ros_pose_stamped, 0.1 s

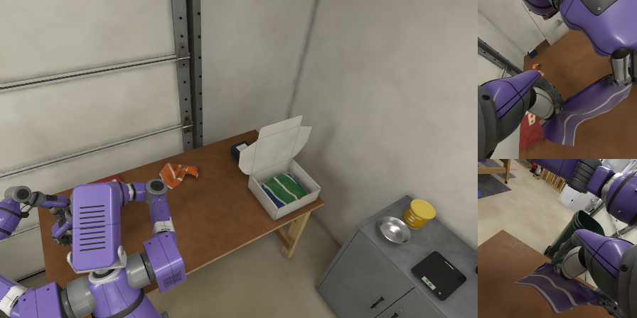R 386 117 254, -1 -1 -100, 0 100 -1, 0, tips 12 46 121, 21 56 124, 3 57 124, -13 53 122. L 530 113 253, 0 0 -100, 1 100 0, 0, tips 16 -45 122, 23 -57 125, 2 -54 124, -13 -50 122. Base. Camera -452 -110 1390, 58 -41 -70, -51 -86 8
right_pose: {position: {x: 0.3863, y: 0.1171, z: 0.2538}, orientation: {x: -0.002, y: -1.000, z: 0.003, w: 0.003}}
right_gripper: {position: 0.0000}
right_thumb: {thumb_x: 0.0122, thumb_y: 0.0460, thumb_z: 0.1206}
right_index: {index_x: 0.0215, index_y: 0.0560, index_z: 0.1245}
right_middle: {middle_x: 0.0028, middle_y: 0.0571, middle_z: 0.1243}
right_ring: {ring_x: -0.0125, ring_y: 0.0525, ring_z: 0.1221}
left_pose: {position: {x: 0.5302, y: 0.1132, z: 0.2533}, orientation: {x: 0.004, y: 1.000, z: 0.002, w: 0.000}}
left_gripper: {position: 0.0000}
left_thumb: {thumb_x: 0.0161, thumb_y: -0.0453, thumb_z: 0.1218}
left_index: {index_x: 0.0232, index_y: -0.0574, index_z: 0.1253}
left_middle: {middle_x: 0.0023, middle_y: -0.0538, middle_z: 0.1240}
left_ring: {ring_x: -0.0127, ring_y: -0.0503, ring_z: 0.1219}
base: {forward: 0.0000, left: 0.0000, turn_left: 0.000}

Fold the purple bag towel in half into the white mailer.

right_pose: {position: {x: 0.3861, y: 0.1172, z: 0.2539}, orientation: {x: -0.002, y: -1.000, z: 0.003, w: 0.003}}
right_thumb: {thumb_x: 0.0193, thumb_y: 0.0735, thumb_z: 0.1053}
right_index: {index_x: 0.0195, index_y: 0.0350, index_z: 0.1143}
right_middle: {middle_x: 0.0041, middle_y: 0.0468, middle_z: 0.1193}
right_ring: {ring_x: -0.0125, ring_y: 0.0528, ring_z: 0.1219}
left_pose: {position: {x: 0.5305, y: 0.1135, z: 0.2536}, orientation: {x: 0.004, y: 1.000, z: 0.002, w: 0.000}}
left_thumb: {thumb_x: 0.0206, thumb_y: -0.0758, thumb_z: 0.1036}
left_index: {index_x: 0.0192, index_y: -0.0349, index_z: 0.1147}
left_middle: {middle_x: 0.0042, middle_y: -0.0441, middle_z: 0.1190}
left_ring: {ring_x: -0.0127, ring_y: -0.0502, ring_z: 0.1219}
base: {forward: -0.0030, left: -0.0147, turn_left: 0.000}
